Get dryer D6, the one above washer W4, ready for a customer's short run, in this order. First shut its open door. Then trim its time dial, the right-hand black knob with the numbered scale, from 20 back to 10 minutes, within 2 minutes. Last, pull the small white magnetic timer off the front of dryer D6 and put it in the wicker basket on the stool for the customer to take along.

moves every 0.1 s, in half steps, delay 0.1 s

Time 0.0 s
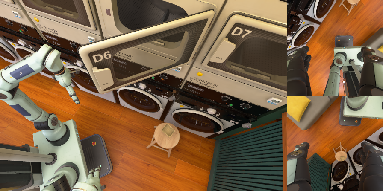C565 R457722226500600500461500592152t500408677i515590678m485590678e383683186 L406702355500600500539500408152t500592677i515409678m485409678e331678341

hold
L502498494502502500500t500496500i500504500m500504500
L505494486504504500500t500493500i500507500m500507500
L512488469508506498500t500490500i500510500m500510500
L520482451512510495500t500490500i500510500m500510500
L525474433516516495500t500491500i500510500m500510500
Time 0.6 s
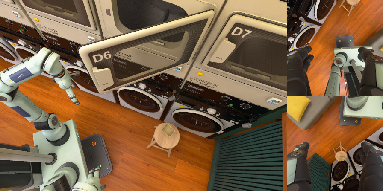C565 R457722226500600500461500592152t500408677i515590678m485590678e383683186 L408700350501600504536503407141t500583677i515419678m485419678e332678338

L530466418522522495500t500493500i500510500m500510500
L530462410524524493500t500494500i500510500m500510500
L525462407526524493500t500494500i500511500m500511500
L514462411526526493500t500493500i500511500m500511500
L506462418526526493500t500493500i500511500m500511500
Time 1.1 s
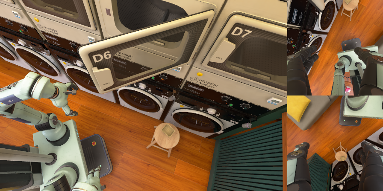C565 R457722226500600500461500592152t500408677i515590678m485590678e383683186 L415691328509597524517522404112t500571677i515436678m485436678e337677318

L502462426528524493500t500492500i500511500m500511500
L503464436528524493500t500492500i500510500m500510500
L516466453530520494500t500492500i500504500m500504500e514508459
L533466472532518496500t500491500i500503500m500503500e532510458
L556468491534514498500t500491500e551516447
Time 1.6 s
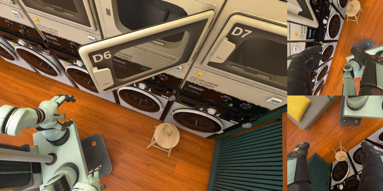C565 R456722226500600500461500592152t500408677i515590678m485590678e383683186 L418681312522586545498547412087t500559677i515449678m485449678e339679302

L572470504536510500500t500497499i500507499m500507499
L583470516536508500500t500503500i500501500m500501500
L587470524536508500500t500501500
L589472528538506500500t500498500i500499500m500499500
L591472527540506500500t500496500i500499500m500499500
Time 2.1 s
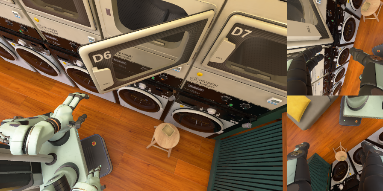C565 R457722226500600500461500592152t500408677i515590678m485590678e383683186 L439673315527568569491573432081t500555677i515451678m485451678e357685290

L591470525540508498500
L589470528538508498500t500498500
L580472532534506498500
L566476539532506498500
L543480550526506499500
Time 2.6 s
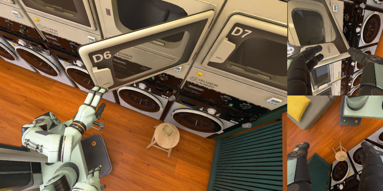C565 R457722226500600500461500592152t500408677i515590678m485590678e383683186 L462665323530541586487591460078t500551677i515451678m485451678e376693287

L517484561520504497500
L494490574514502497500
L476496583508502498500
L463498594506502496500
L457500604506502496500
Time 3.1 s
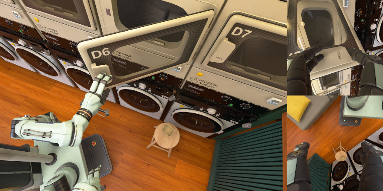C565 R457722225500600500461500592152t500408677i515590678m485590678e383683186 L463662341533528590488596475077t500551677i515451678m485451678e366687293

L461502606506500496500
L467502606506500496500m500499500
L471502606506500498500
L473502607508500498500
L478502611508500496500
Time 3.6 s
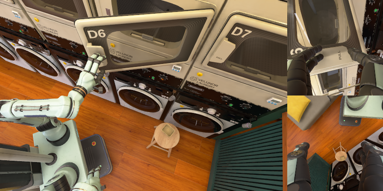C565 R457722226500600500461500592152t500408677i515590678m485590678e383683186 L454662370534521592491598481078t500551677i515451678m485451678e348679311

L482502611508500496500
L486500611508500496500
L490500611508500498500
L494502610508500498500
L496502610508500496500
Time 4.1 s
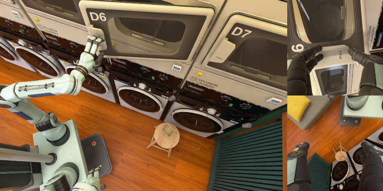C565 R457722226500600500461500592152t500408677i515590678m485590678e383683186 L450662400535513593494599488078t500551677i515451678m485451678e341677329

L499500608508500496500
L501500604508500496500
L503500594506502496500
L504500584506502498500
L504500574506500498500
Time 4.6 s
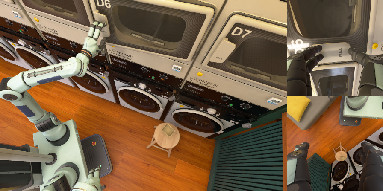C565 R457722226500600500461500592152t500408677i515590678m485590678e383683186 L450662428535506593498600494078t500551677i515451678m485451678e342678340

L505500562506502498500
L505498550506502498500
L502498542
L504500536502500498500
L508502532
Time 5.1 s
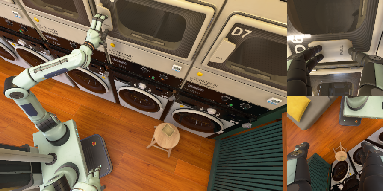C565 R456722225500600500461500592152t500408677i515590678m485590678e383683186 L451662442535501594499600499077t500551677i515451678m485451678e347679342

L507502530
L507502530
L505504524i500497501m500497501
L503502516
L503502512
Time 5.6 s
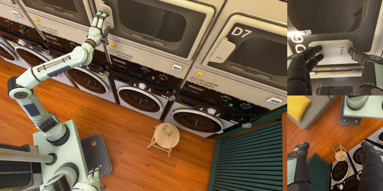C565 R457722225500600500461500592152t500408677i515590678m485590678e383683186 L453662446536500593500600500077t500551677i515452677m485451678e350680343

Li500497501
Li500496501
Lm500497500
Li500495501
L500504506m500496501
L498504498
L497508484i500495502
L500516466498500502500m500499500
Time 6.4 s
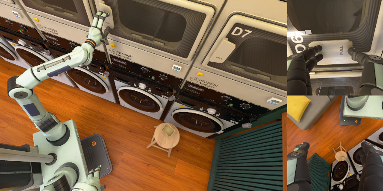C565 R457722226500600500461500592152t500408677i515590678m485590678e383683186 L453662446536500593500600500079t500551677i515450678m485449679e350680343

L511530449500502504500i500501500m500502500
L521546445500502506500i500503499m500503499
L535560444502502508500i500503499
L549572447502502508500
L558580451502502508500
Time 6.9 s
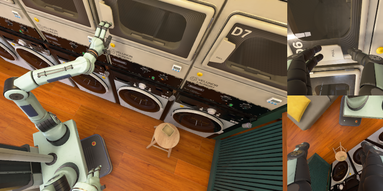C565 R456722226500600500461500592152t500408677i515590678m485590678e383683186 L457672434537501593496600501078t500551677i515449678m485450678e348679339

L560584455502504510500i500501500
L562584461501504510500
L562582465501504510500
L567584469502504510500e570518460
L567584471502504510500e574524462
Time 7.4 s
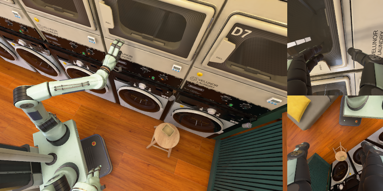C565 R456722226500600500461500592152t500408677i515590678m485590678e383683186 L473694423539502592488599503078t500551677i515450678m485451678e363681329

L569584475502504510500e574528468
L569582475502506510500e573532474
L569582477502506510500
L569584475502506510500
L569584477502504510500
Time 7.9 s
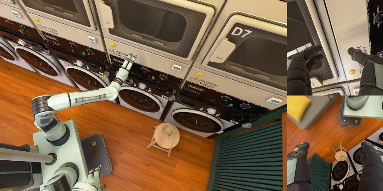C565 R457722226500600500461500592152t500408677i515590678m485590678e383683186 L492717416543502590479598507078t500551677i515450678m485451678e384689320

L569582477502504510500
L569582477502506510500
L569584475502506510500
L569584477502506510500
L569582477502504510500
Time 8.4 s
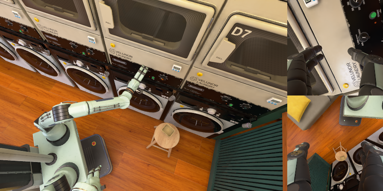C565 R457722226500600500461500592152t500408677i515590678m485590678e383683186 L511740409546504589471595511078t500551677i515450678m485451678e403703316

L569582481502504510500
L571582482502506508500
L572580490502506508500
L570578494502504508500
L564570499502504506500
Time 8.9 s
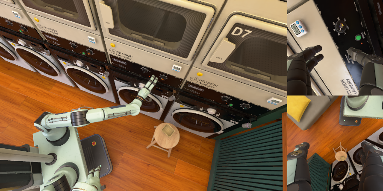C565 R457722226500600500461500592152t500408677i515590678m485590678e383683186 L530762404548506587463592514078t500551677i515450678m485451678e420722316

L556556501
L542540504500502502500
L526526503500502502500
L514514501
hold
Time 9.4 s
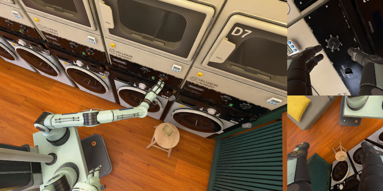C565 R457722226500600500461500592152t500408677i515590678m485590678e383683186 L543776404549507587460590515078t500551677i515450678m485451678e429740320

hold
hold
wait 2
L500498500
hold
hold
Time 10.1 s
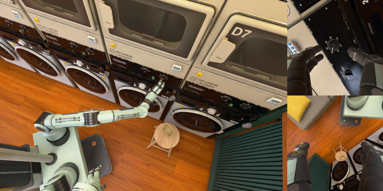C565 R457722226500600500461500592152t500408677i515590678m485590678e383683186 L544777404550507586460590516078t500551677i515450678m485451678e429740321

hold
L509500512t500497500i500503500m500504500
L519498525t500493500i500507500m500507500
L528500543502498500500t500490500i500510500m500510500
L535500550t500489500i500511500m500511500
L528502545t500489500i500511500m500511500
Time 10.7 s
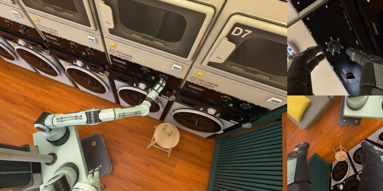C565 R457722226500600500461500592152t500408677i515590678m485590678e383683186 L547776409549506587460590516065t500545677i515456678m485457678e431746326

L520500535500500500500t500489500i500511500m500511500
L511498521t500489500i500512500m500511500
L507500514t500493498i500506498m500505499
Lt500485495i500512496m500511497
L502500504500500498500t500477491i500517494m500516495
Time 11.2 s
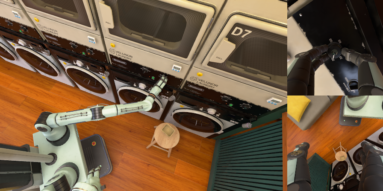C565 R457722226500600500461500592152t500408677i515590678m485590678e383683186 L552777417548506587460590516035t500530677i515471678m485472678e434756335

L502500502498500492500t500475490i500519494m500518494
L502500502495500484500t500474490i500520494m500519494
L502500502491502474500
L502500502486502469500
L502500502486500465500
